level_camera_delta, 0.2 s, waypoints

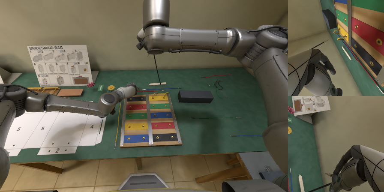R 33 266 526, 37 87 32, -60 -4 80, 0, tips 19 45 123, 20 60 124, 7 48 68, -11 46 61. L -95 503 516, -15 38 91, -99 0 -17, 22, tips 15 -24 123, 17 -78 124, 7 -47 80, -11 -44 71. Base. Head -2 49. Camera 625, 0 75 66, 100 0 0

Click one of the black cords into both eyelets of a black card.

R449500511502492496501t501510496i501490495m500500501r500500500 L500499500500500500501t501499500i500500500m500500499r500500500 B500500500
